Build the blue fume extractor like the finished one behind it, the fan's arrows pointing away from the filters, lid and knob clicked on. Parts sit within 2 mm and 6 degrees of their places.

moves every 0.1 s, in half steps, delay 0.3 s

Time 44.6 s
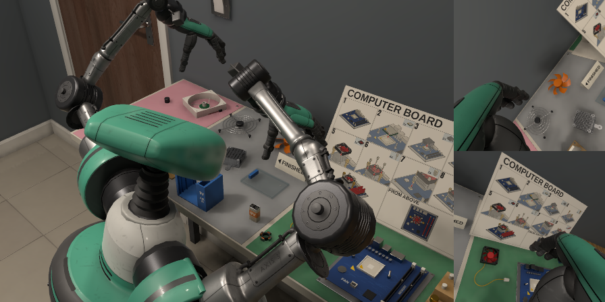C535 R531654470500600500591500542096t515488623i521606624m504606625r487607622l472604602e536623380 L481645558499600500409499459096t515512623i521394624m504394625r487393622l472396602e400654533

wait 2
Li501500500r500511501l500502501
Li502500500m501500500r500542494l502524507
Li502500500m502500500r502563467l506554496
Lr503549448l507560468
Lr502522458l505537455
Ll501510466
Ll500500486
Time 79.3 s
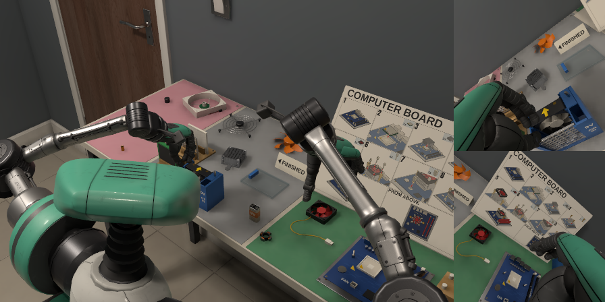C535 R545654440500600500570500571096t515488623i521606624m504606625r487607622l472604602e557636347 L467689510504600507441508420012t515467624i524440625m507440625r490460565l479461558e369668480

L444510614494512504500
L450524603496512504500
L463546573498508502500
L479562543
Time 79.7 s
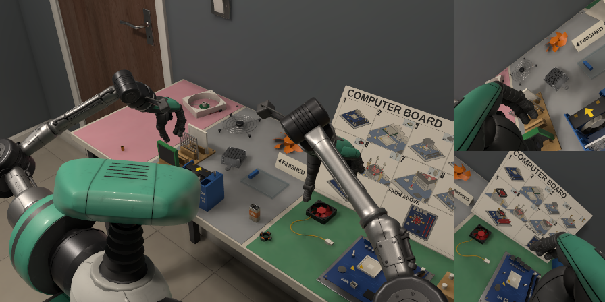C535 R545654440500600500570500571096t515488623i521606624m504606625r487607622l472604602e557636347 L458682530501600503435503424024t515473624i524434625m507434625r490460566l479461559e369668480

L491558517502502500500
L496540506
L500520500
hold
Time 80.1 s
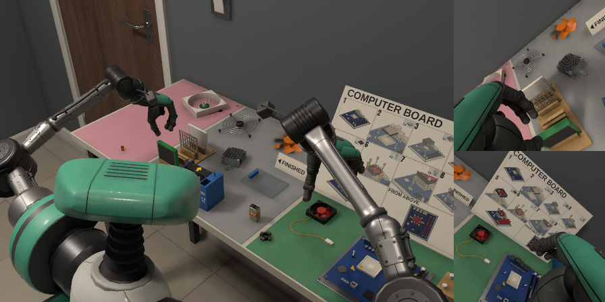C535 R545654440500600500570500571096t515488623i521606624m504606625r487607622l472604602e557636347 L451691546500600500430500428024t515473624i524434625m507434625r490460566l479461559e369669481

hold
hold
hold
L500512498
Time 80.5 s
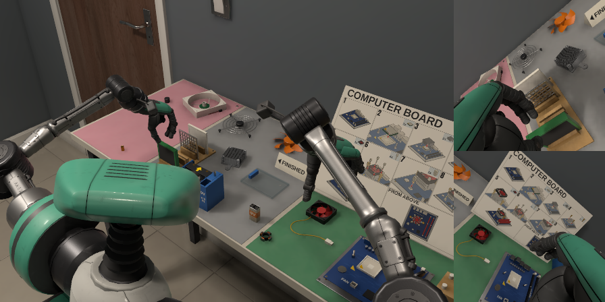C535 R545654440500600500570500571096t515488623i521606624m504606625r487607622l472604602e557636347 L450697547500600500430500429024t515473624i524434625m507434625r490460566l479461559e368669480

L500524500500498500500
L500530500
L500522500t500497500i500503500m500503500
L498514498t500495500i500505500m500505500
L500506500i500505500m500505500
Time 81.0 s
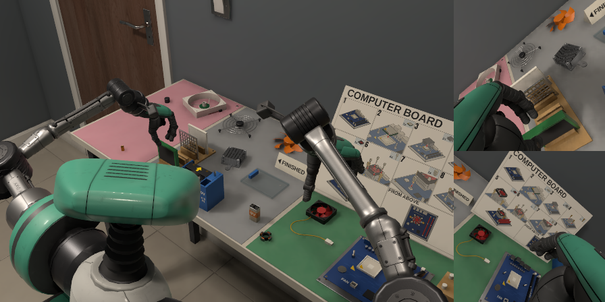C535 R545654440500600500570500571096t515488623i521606624m504606625r487607622l472604602e557636347 L450700547500600500431500428024t515473624i524434625m507434625r490460566l479461559e367669479

L500502500t500496500i500505500m500505500
Lt500496500i500505500m500505500
Lt500496500i500505500m500505500
Lt500501500i500506500m500505500
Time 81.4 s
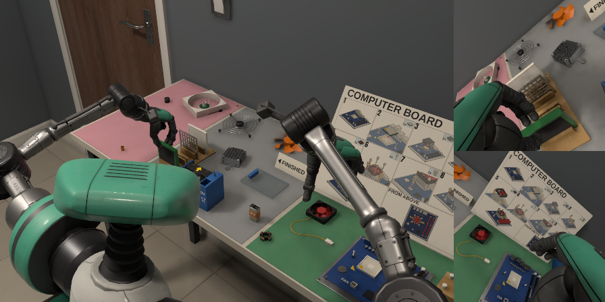C535 R545654440500600500570500571096t515488623i521606624m504606625r487607622l472604602e557636347 L450702547500600500431500428014t515468624i524439625m507439625r490460566l479461559e367669479

Lt500497499i500502499m499502499
Lt501489497i499504498m499503498r500499498l500499499
Lt502481494i498505497m499505497r500500497l501500497
Lt502481493i498507497m500507496l501499497
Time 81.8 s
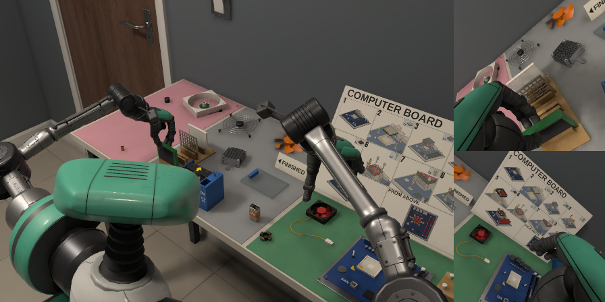C535 R545654440500600500570500571096t515488623i521606624m504606625r487607622l472604602e557636347 L450702547500600500431500428010t515468625i524444626m507443626r490460566l479461559e367669479

L500496500t502483494i498509497m500508496r500500497
L500476498i499509497r500500497l500500498
L500452498l500500498
L500422500r500500497l500500498
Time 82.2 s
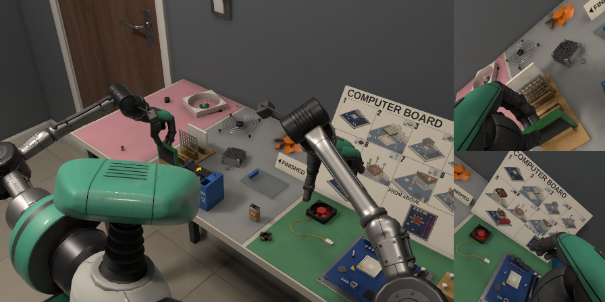C535 R545654440500600500570500571096t515488623i521606624m504606625r487607622l472604602e557636347 L450703547500600500431500428007t515465624i523443625m507443625r491460563l479460556e367669479

L500400500
L500380498r500500497l500499498
L503376492
L521392465502498502500
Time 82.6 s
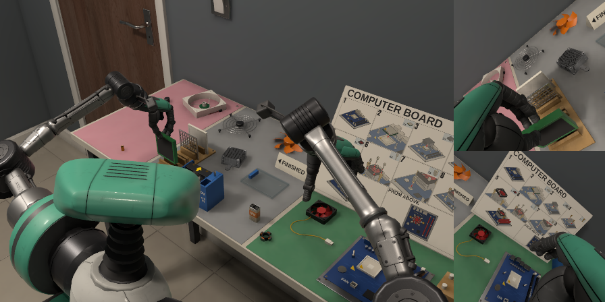C535 R545654440500600500570500571096t515488623i521606624m504606625r487607622l472604602e557636347 L450691547500600501431501428007t515465624i524443625m507443625r491460560l479460554e368669480

L543420433504496506500r499499499l500499498
L563456404507494509500e527486516
L572484391507494509500e523486512
L574506387507494509500r500498499
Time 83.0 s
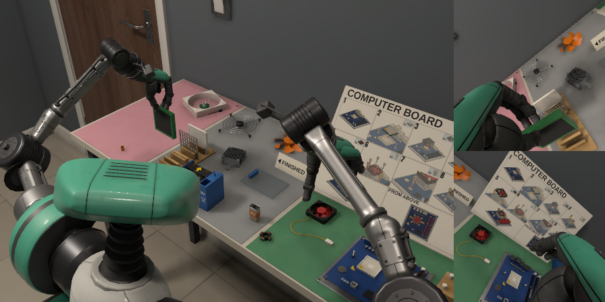C535 R545654440500600500570500571096t515488623i521606624m504606625r487607622l472604602e557636347 L453668542500600501431501427007t515465624i524443625m507443625r491460558l479459552e376667485

L570522395508494507500
L552548422506496504500
L532566452502496504500
L514564479
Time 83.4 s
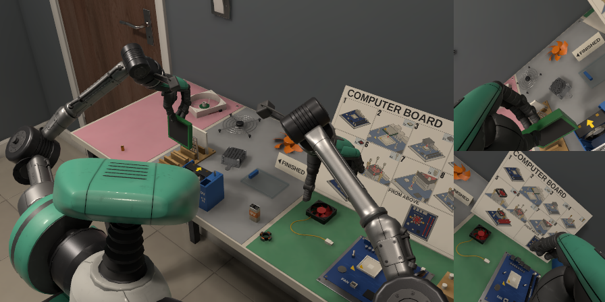C535 R545654440500600500570500571096t515488623i521606624m504606625r487607622l472604602e556635347 L467665520493600507435501424007t515465624i524443625m507443625r490458556l478458551e382664488

L504550494
L500526500
hold
hold
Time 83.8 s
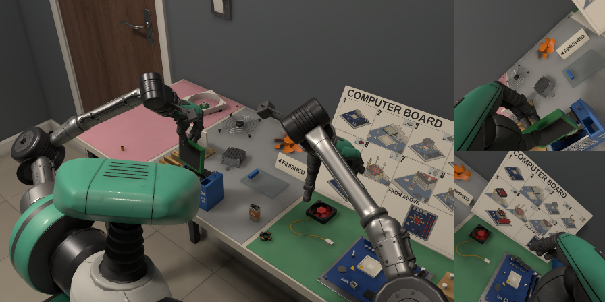C535 R545654440500600500570500571096t515488623i521606624m504606625r487607622l472604602e557635347 L472678511491599509437501423007t515465624i524443625m507443625r490458556l478458551e384666489

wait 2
L500500500
L500504500500500498500
L502506502
L500506502
L500506502
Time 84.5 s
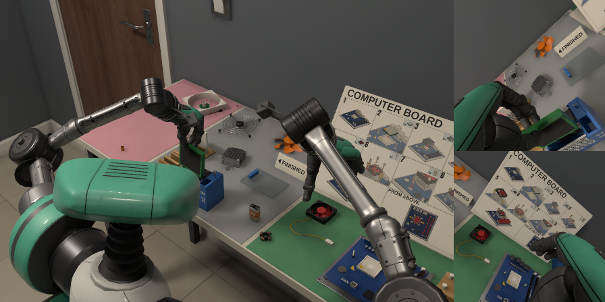C535 R545654440500600500570500571096t515488623i521606624m504606625r487607622l472604602e557635347 L472680512491599509436501423007t515465624i524443625m507443625r490458556l478458551e383667489

L500508502
L502508500
L504506498
L504504496498500498500
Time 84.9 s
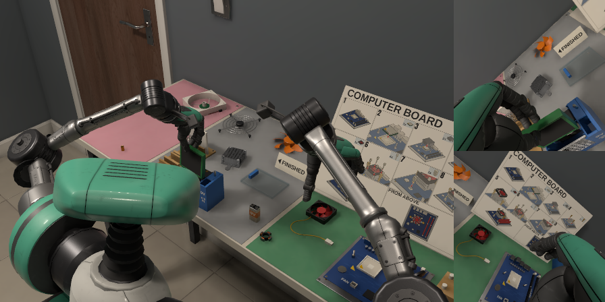C535 R545654440500600500570500571096t515488623i521606624m504606625r487607622l472604602e557635347 L473681512492599509436501423007t515465624i524443625m507443625r490458556l478458551e382667489

L500504498496500496500
L494504502494500494500
L492504505493500491500
L491504507493500489500
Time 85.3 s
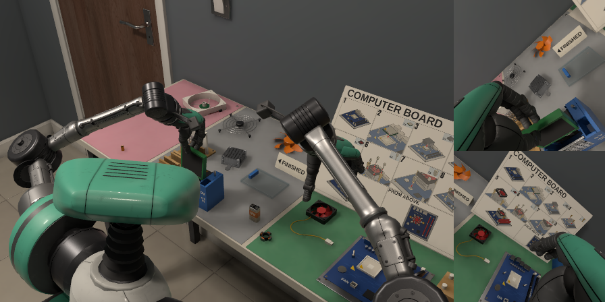C535 R545654440500600500570500571096t515488623i521606624m504606625r487607622l472604602e557635347 L473683512492599508436502423007t515465624i524443625m507443625r490458556l478458551e382668489

L492504505493500489500
L492506505495500492500
L494506504496500496500
L498506502
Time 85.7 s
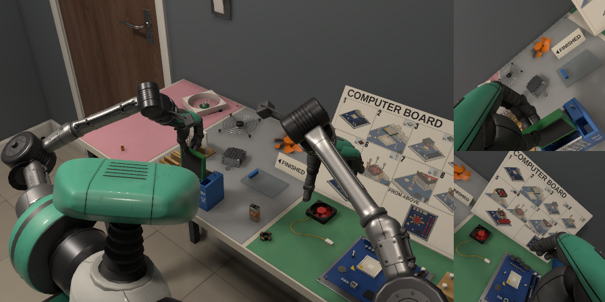C535 R545654440500600500570500571096t515488623i521606624m504606625r487607622l472604602e557635347 L472684513498600504437501423007t515465624i524443625m507443625r490458556l478458551e379668487

L500504500
hold
hold
hold
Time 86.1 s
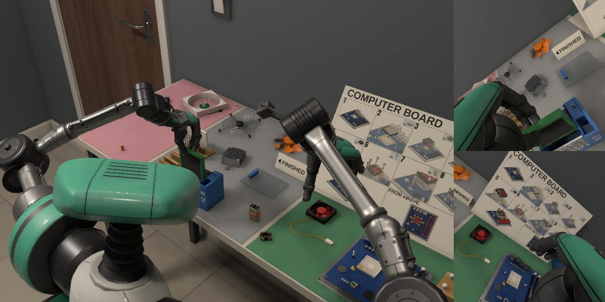C535 R545654440500600500570500571096t515488623i521606624m504606625r487607622l472604602e557635347 L471685513501600501437501423007t515465624i524443625m507443625r490458556l478458551e376668485

L500518500
L500538500
L498552500
L498552500
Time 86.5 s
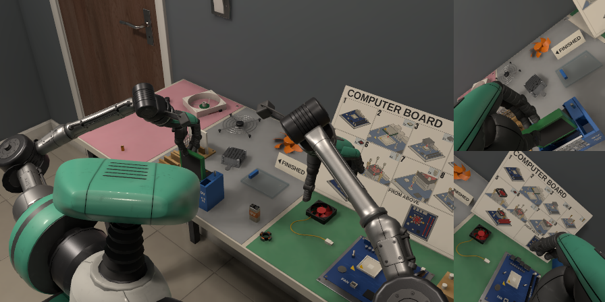C535 R545654440500600500570500571096t515488623i521606624m504606625r487607622l472604602e557635347 L471686513501600501437501423007t515465624i524443625m507443625r490458556l478458551e376668485

L498548500
L500538500t501488496i498507497m499506497
L500522498t500496499i499502499m500502499
L500510500t500501500i500499500m500499500
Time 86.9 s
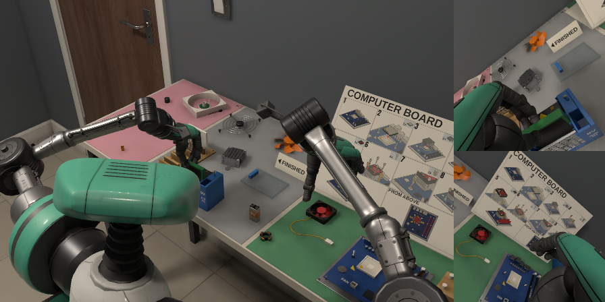C535 R545654440500600500570500571096t515488623i521606624m504606625r487607622l472604602e557635347 L471696513501600501437501423007t515465624i524443625m507443625r490458556l478458551e373669483

Lt500501500i501499500m500499500
Lt500501500i500498500m500498500
Lt500502500i500497500m500497500
Lt500504500i500496500m500496500
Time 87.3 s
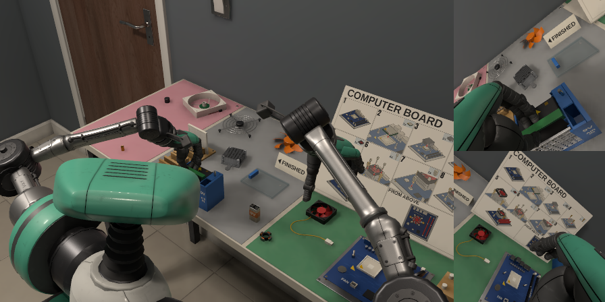C535 R545654440500600500570500571096t515488623i521606624m504606625r487607622l472604602e557635347 L471700513501600501437501423010t515467624i524442625m507441625r490458556l478458551e372670482

Lt500503500i500496500m500496500r500501502l500501501
Lt500501500r500503503l500502505
L500492498r500501506l500501504
L500468498r500501504l501502504
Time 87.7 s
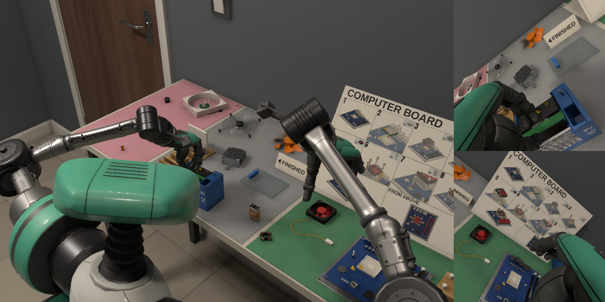C535 R545654440500600500570500571096t515488623i521606624m504606625r487607622l472604602e557635347 L471700513501600501437501423016t515470624i524438625m507438625r490458556l478458551e372670482

L500442504m499501500l501501504
L499418520r500500502l501501504
L499414544r500500502
L498440588500504500500r500500502e536490523
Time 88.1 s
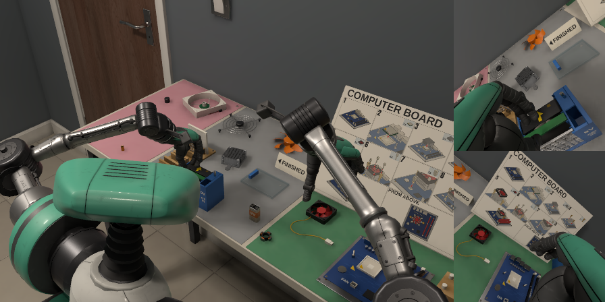C535 R545654440500600500570500571096t515488623i521606624m504606625r487607622l472604602e557635347 L471696513501600501437501423019t515470624i524436625m507436625r490460562l479461556e372670483

L499474624500506502500r500500502
L497494644500506502500r500500502
L497502646500506500500
L497506646502506500500
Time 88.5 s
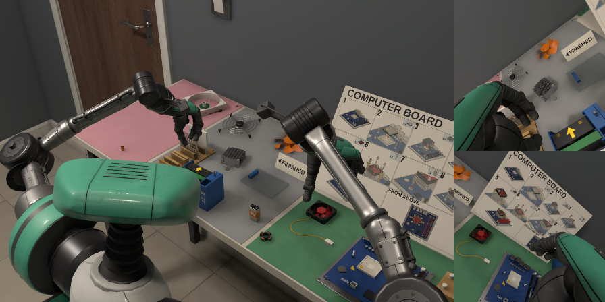C535 R545654440500600500570500571096t515488623i521606624m504606625r487607622l472604602e557635347 L471682526501600500435501424018t515470624i524436625m506437625r490460564l479461559e378668486

L496516634502506500500i500501500
L498542606
L499564572504502500500
L497566538
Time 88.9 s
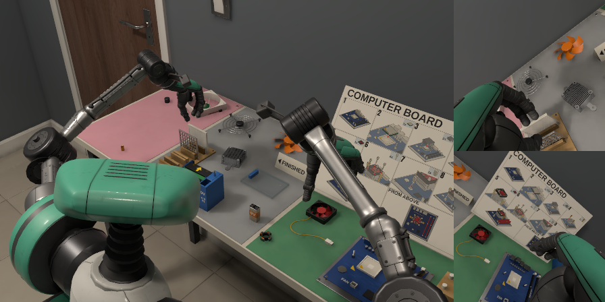C535 R545654440500600500570500571096t515488623i521606624m504606625r487607622l472604602e557636347 L471683556500600499432500427018t515470624i524436625m506437625r490460566l479461559e390668492

L497550514e492512499
L498526502e490500499
Le494496500
hold
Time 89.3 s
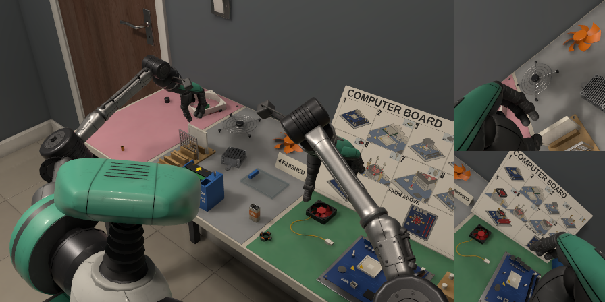C535 R545654440500600500570500571096t515488623i521606624m504606625r487607622l472604602e557636347 L471694569500600500431500428018t515470624i524437625m506437625r490460566l479461559e399671494

hold
hold
L500512500
L502526500
L502532500
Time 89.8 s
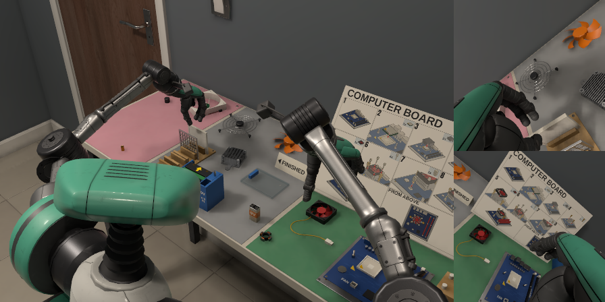C535 R545654440500600500570500571096t515488623i521606624m504606625r487607622l472604602e557636347 L471696569500600500431500428018t515470624i524437625m506437625r490460566l479461559e397671494

L500524500t500497500i500503500m500503500
L500514500t500495500i500505500m500505500
L500506500i500505500m500505500
L500502500t500496500i500505500m500505500
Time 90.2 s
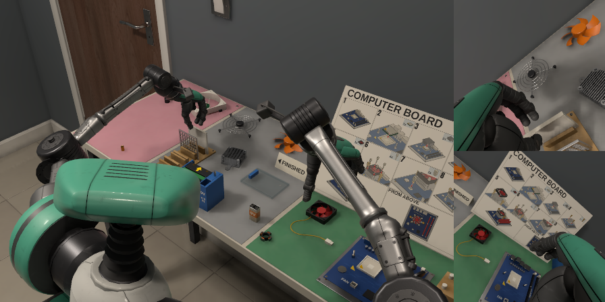C535 R545654440500600500570500571096t515488623i521606624m504606625r487607622l472604602e557636347 L472701569500600500431500428018t515470624i524437625m506437625r490460566l479461559e396672494

Lt500496500i500505500m500505500
Lt500496500i500506500m500505500
Lt500499500i500506500m500505500
Lt501495498i499502498m500502498
